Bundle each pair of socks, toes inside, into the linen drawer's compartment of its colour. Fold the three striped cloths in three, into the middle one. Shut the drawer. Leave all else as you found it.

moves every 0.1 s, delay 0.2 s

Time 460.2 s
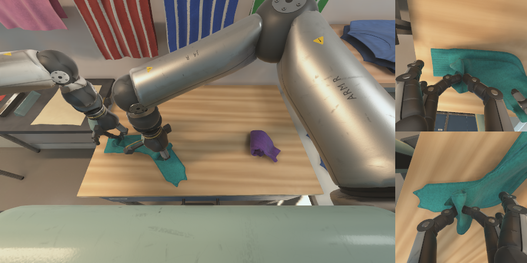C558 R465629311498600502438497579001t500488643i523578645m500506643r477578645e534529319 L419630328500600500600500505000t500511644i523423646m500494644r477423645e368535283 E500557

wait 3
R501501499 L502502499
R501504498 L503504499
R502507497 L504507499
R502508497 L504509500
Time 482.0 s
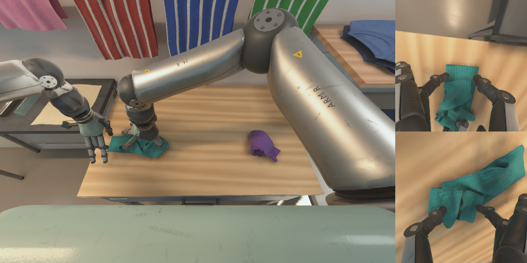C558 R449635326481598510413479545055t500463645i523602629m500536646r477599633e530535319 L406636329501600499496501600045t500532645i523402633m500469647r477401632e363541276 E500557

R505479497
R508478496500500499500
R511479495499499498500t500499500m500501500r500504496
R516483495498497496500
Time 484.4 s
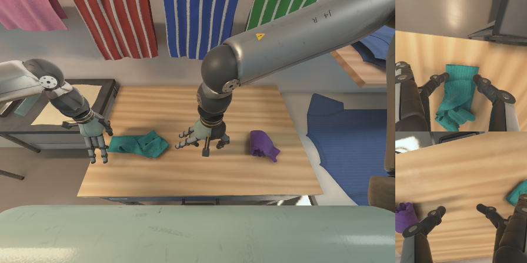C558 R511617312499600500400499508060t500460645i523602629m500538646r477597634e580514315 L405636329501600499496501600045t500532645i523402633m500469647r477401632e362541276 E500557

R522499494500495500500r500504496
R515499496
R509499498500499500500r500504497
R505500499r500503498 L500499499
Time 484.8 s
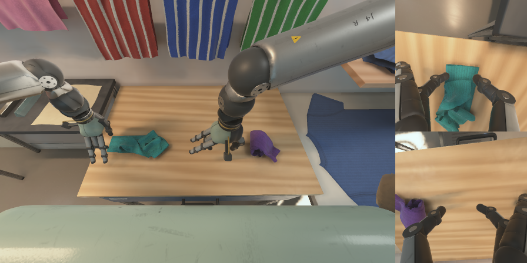C558 R521617309500600500400500501060t500460645i523602629m500538646r477600632e589515312 L405636329501600499496501600045t500532645i523402633m500469647r477401632e362541276 E500557

Rr500504497
Rr500501499
hold
hold
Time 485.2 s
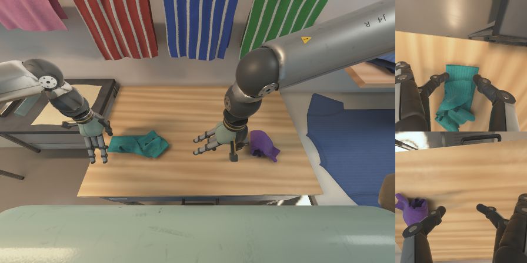C558 R523617309500600500400500500060t500460645i523602629m500538646r477602630e590515312 L405636329501600499496501600045t500532645i523402633m500469647r477401632e362541276 E500557

L501501499
L501502499
L501504499
L501504499
L501505499
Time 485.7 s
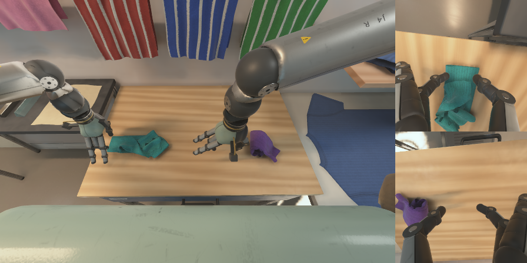C558 R523617309500600500400500500060t500460645i523602629m500538646r477602629e590515312 L405637329501600499496501600045t500532645i523402633m500469647r477401632e362541276 E500557

L501504499
L501504499
L501503499
hold
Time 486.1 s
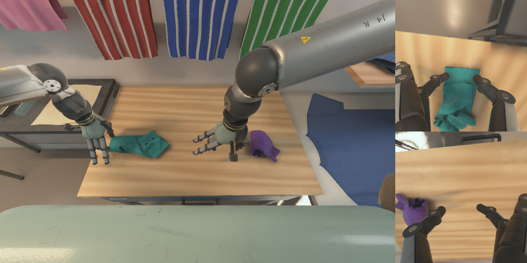C558 R523617309500600500400500500060t500460645i523602629m500538646r477602629e590515312 L405639329501600499496501600045t500532645i523402633m500469647r477401632e363542276 E500557

hold
hold
L501501499
L501503499
L500503499
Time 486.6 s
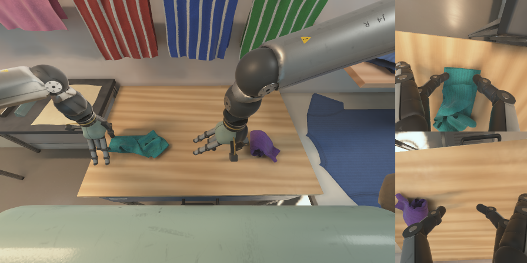C558 R523617309500600500400500500060t500460645i523602629m500538646r477602629e590515312 L405640329501600499496501600045t500532645i523402633m500469647r477401632e363542277 E500557

L500503499
L501503499
L501503499
L501502499
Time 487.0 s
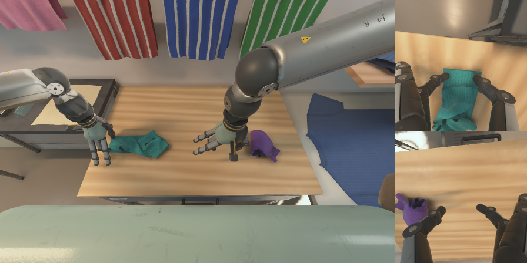C558 R523617309500600500400500500060t500460645i523602629m500538646r477602629e590515312 L405642328501600499496501600045t500532645i523402633m500469647r477401632e363543277 E500557

L501503499
hold
L501503498
Lt500502501
hold
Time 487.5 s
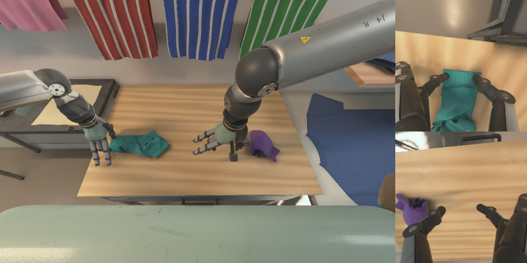C558 R523617310500600500400500500060t500460645i523602629m500538646r477602629e590515312 L405643329500600499496501600045t500532645i523402633m500469647r477401632e363543277 E500557

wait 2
Lt500503501
Lt500499500m500503500r500496497
Lt500495499i500496496m500508498r500497497
Lt500489498i500499499m500517496r500501500
Lt500485496i500502502m500522493r500506505
Lt500482495i500504503m500523492r500506505
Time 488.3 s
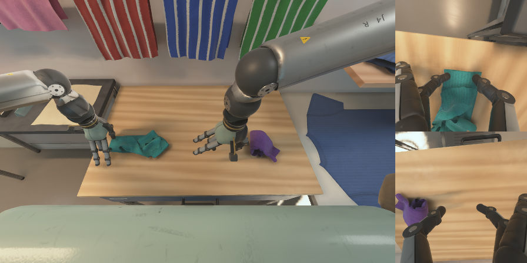C558 R523617310500600500400500500060t500460645i523602629m500538646r477602629e590515312 L405643329501600500496500600035t500529644i523403634m500476645r477400631e363543277 E500557

L500502497t500487497i500505503m500513496r500506505
Lt500494500i500505503m500502501r500506505
Lt500499502i500507504m500495504r500507505
Lt500501503m500495504r500505503
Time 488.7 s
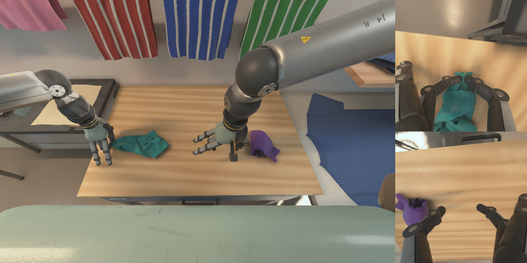C558 R523617309500600500400500500060t500460645i523602629m500538646r477602629e590515312 L405643329501600499496501600003t500514641i523409638m500494640r477406637e363544277 E500557

Lt500504503i500498499m500493504r500499499
Lt500509503i500489493m500489504r500491493
Lt500512503i500487491m500487503r500489491
Lt500513503i500490492m500488502r500489492
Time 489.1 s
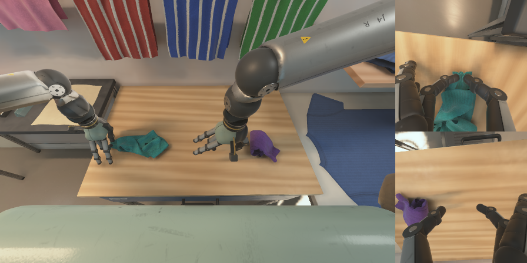C558 R523617309500600500400500500060t500460645i523602629m500538646r477602629e590515312 L405643329501600499496501600010t500515642i523408638m500487645r477408637e363543277 E500557

Lt500512503i500494495m500489502
Lt500512503i500497497m500491502
Lt500511502i500497497m500492501
Lt500504502i500498498m500499501
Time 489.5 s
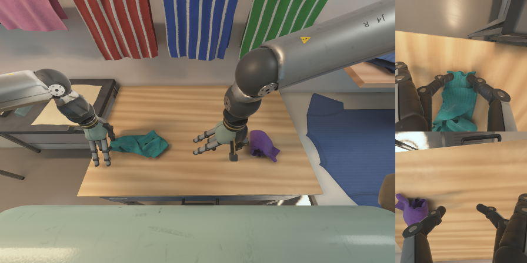C558 R523617310500600500400500500060t500460645i523602629m500538646r477602629e590515312 L405643329501600499496501600027t500522644i523400631m500477646r477398630e362543277 E500557

Lt500496500i500499499m500508499r500501501
Lt500487496i500501500m500522493r500505504
Lt500478492i500503503m500534485r500506505
Lt500475489i500505504m500533482r500506505
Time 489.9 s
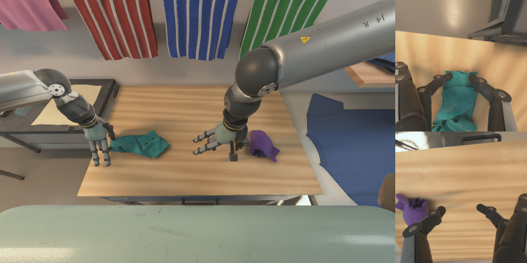C558 R523617310500600500400500500060t500460645i523602629m500538646r477602629e590515312 L405643329501600500496500600021t500521644i523401632m500482645r477399630e362543277 E500557

Lt500483494i500506504m500518491r500506505
R501499498 Lt500490498i500506504m500509498r500507505
Lt500492498i500506504m500507498r500507505
Lt500493498i500507504m500507498r500507504
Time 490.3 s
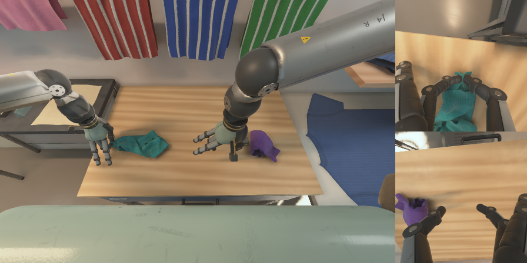C558 R523617309500600500400500500060t500460645i523602629m500538646r477602629e590515312 L405643329501600499496501600000t500512642i523409638m500494641r477406636e363544277 E500557

Lt500491497i500507504m500510496r500507504
Lr500507504
Lt500483493i500504502m500521489r500507504
Lt500480490i500504502m500526485r500506503
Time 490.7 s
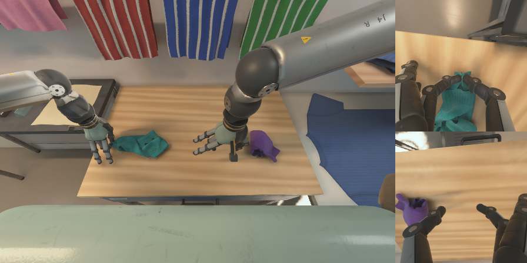C558 R523617309500600500400500500060t500460645i523602629m500538646r477602629e590515312 L405643329501600499496501600000t500512642i523416642m500494642r477415641e363543277 E500557

Lt500476487i500504502m500531480
Lt500475486i500504502m500532479r500503501
Lr500502501
hold
Li500502500
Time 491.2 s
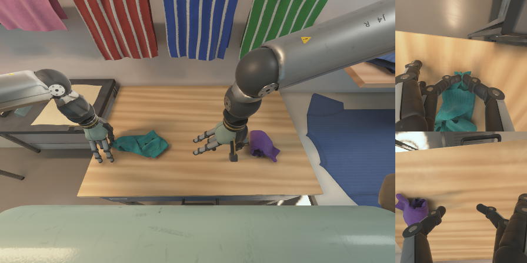C558 R523617309500600500400500500060t500460645i523602629m500538646r477602629e590515312 L405643329501600499496501600000t500511643i523422645m500494642r477422645e363543277 E500557

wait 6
L500500498
L501497498
L501493498
L502488499m500532478
L503486499
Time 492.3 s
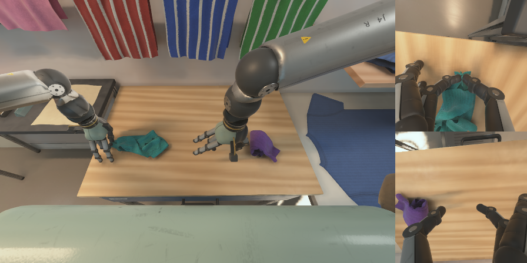C558 R523617309500600500400500500060t500460645i523602629m500538646r477602629e590515312 L405642328501600499496501600000t500511643i523423645m500494642r477422645e363543277 E500557

L504486499
L504486500
L504487500
L505488499
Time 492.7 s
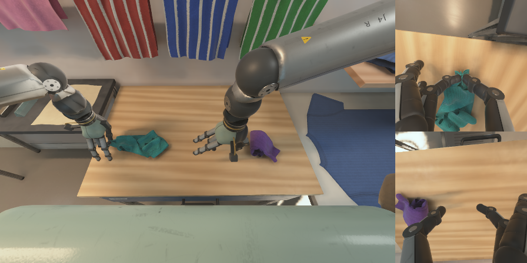C558 R523617309500600500400500500060t500460645i523602629m500538646r477602629e590515312 L406637328501600499496501600000t500511643i523423645m500494642r477422645e362542276 E500557

L506488499
L507488499e504492505
L508488499
L509488500
